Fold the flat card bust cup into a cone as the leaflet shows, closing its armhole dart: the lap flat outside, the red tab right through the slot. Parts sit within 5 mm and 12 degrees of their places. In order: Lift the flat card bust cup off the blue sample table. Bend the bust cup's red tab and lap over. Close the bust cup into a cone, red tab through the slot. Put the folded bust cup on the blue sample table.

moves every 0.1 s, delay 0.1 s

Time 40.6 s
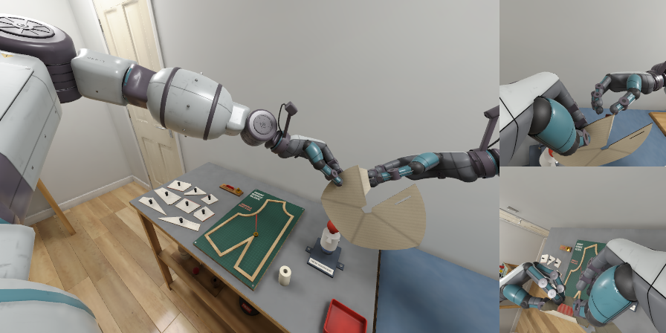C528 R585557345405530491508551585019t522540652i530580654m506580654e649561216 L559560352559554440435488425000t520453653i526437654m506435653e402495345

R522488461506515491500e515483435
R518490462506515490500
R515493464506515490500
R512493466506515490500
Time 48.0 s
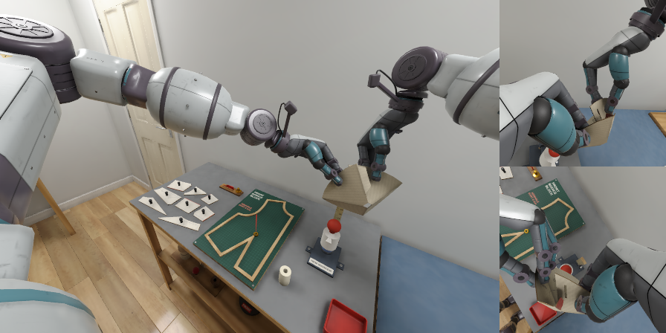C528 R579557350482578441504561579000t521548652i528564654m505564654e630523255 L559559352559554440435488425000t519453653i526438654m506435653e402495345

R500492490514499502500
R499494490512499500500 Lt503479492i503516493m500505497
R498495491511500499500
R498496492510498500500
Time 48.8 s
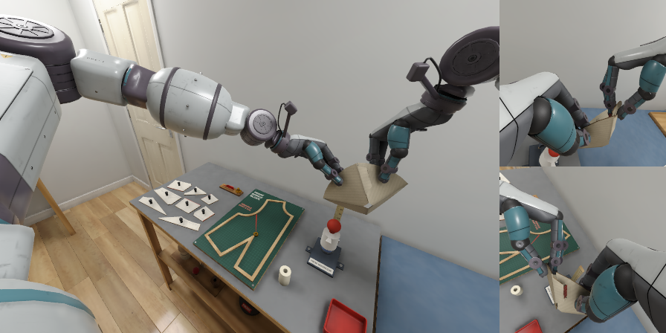C528 R579554344483593468497532595000t521548652i528564654m505564654e642527238 L559559352559554440435488425000t520453653i528438654m505434653e402495345

hold
R500501502499497502500
R499502504498495502500
Re498500504
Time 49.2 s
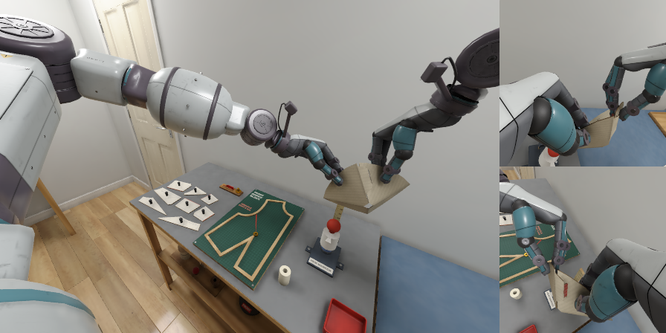C528 R579554344483594470492529595000t521548652i528565654m505564654e642529238 L559559352559554440435488425000t520453653i528438654m505434653e402495345

hold
hold
hold
hold
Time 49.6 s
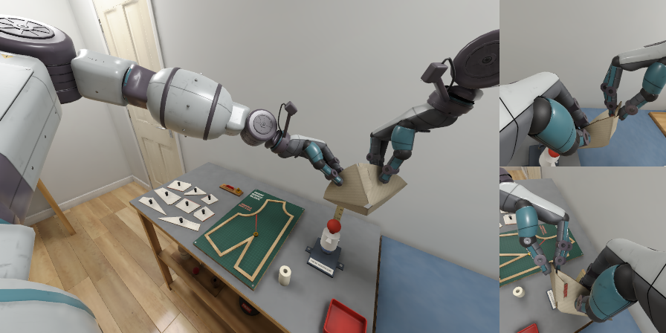C528 R579554344483593469490530595000t521548652i528565654m505564654e642529238 L559560352559554440435488425000t520453653i528438654m505434653e402495345

hold
R501501503497504499500
R501501505494508497500
R500502507491509496500
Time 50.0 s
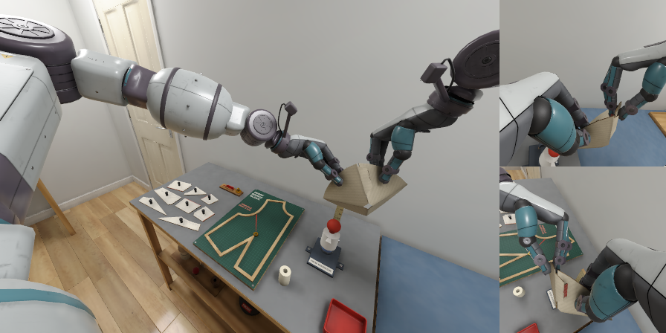C528 R579554345482593467493532594000t521548652i528564654m505564654e641527240 L559560352559554440435488425000t520453653i528438654m505434653e402495345

R499503508490507497500
R500504508490503500500
R501505509490501501500
R501506510487503499500
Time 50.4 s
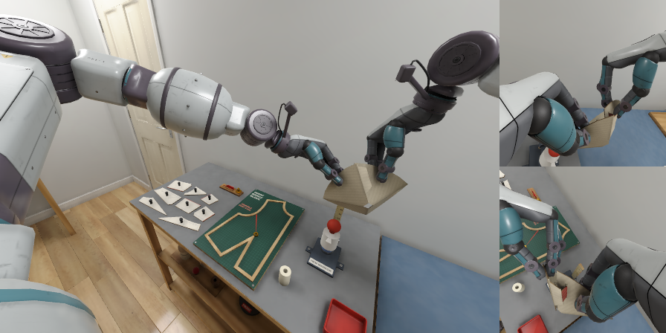C528 R579555347482588456501545589000t521548652i528564654m505564654e636525247 L559560352559554440435488425000t520453653i528437654m505434653e402495345

R499506511486505495500e479488528
R497503508490503495500e484488519
hold
hold
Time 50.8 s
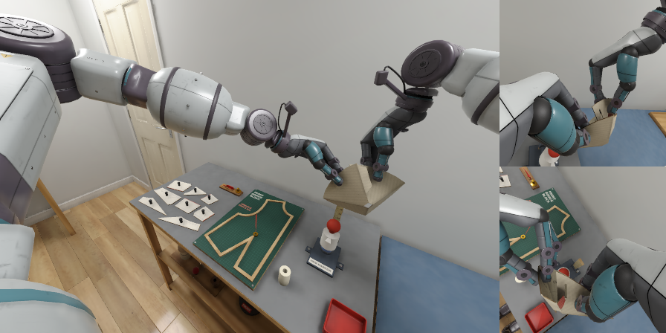C528 R579557349483581443507558581000t521548652i528564654m505564654e630521255 L559559352559554440435488425000t520453653i528437654m505434653e402495345

hold
R508503500499503507500t502520492m501494497
R514506501498506514500
R519509500497509518500
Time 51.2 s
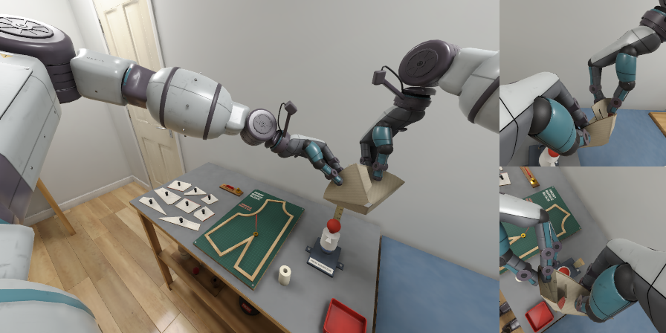C528 R581557350478579443506559580000t521548652i528564654m506564654e632525254 L559559352559554441435488425000t520453653i528437654m505434653e402495345

R519508498498510518500
R517507494502511517500
R515505490505512515500
R514503487508512513500
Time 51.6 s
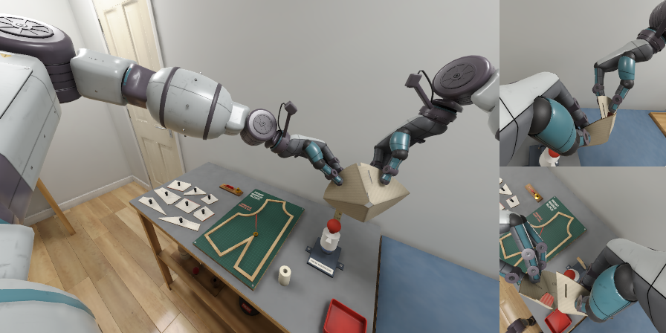C528 R586560348452571448502560580000t521548652i528564654m506564654e639535245 L559559352559554441435488425000t520453653i528437654m505434653e401494345

R513502486510513512500e524519454
R511501484511514510500e523517450
R510501483511514508500
R508500482512514506500
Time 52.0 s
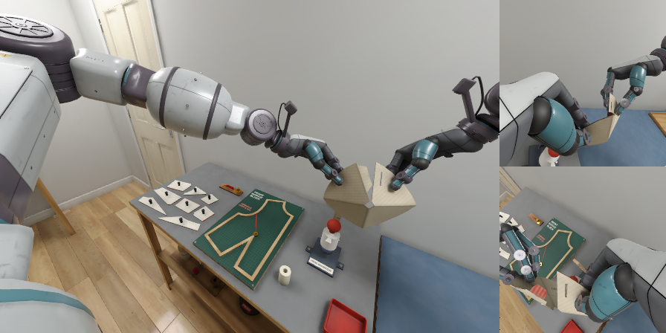C528 R590560343434568468509549587000t521548652i528564654m506564654e648542226 L559559352559554441435488425000t520453653i528437654m505434653e401494345

R506501481512515504500
R504500480513515503500
R503500480513515503500
R502501480512515502500
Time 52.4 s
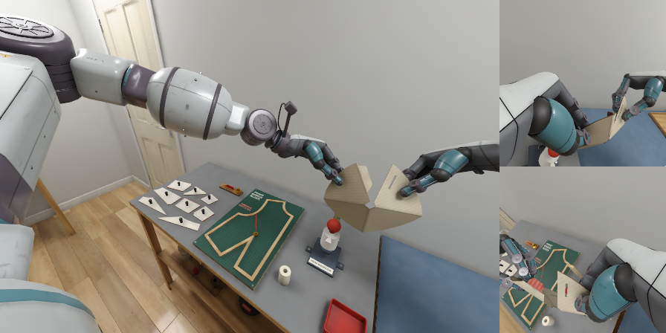C528 R592561337426568495525534591000t521548652i528564654m506565654e653548204 L559559352560554440435488425000t520453653i528437654m505434653e402495345

R500501481512515501500
R498502481512515500500
R497502481511516500500e501499455
R496503481511516499500
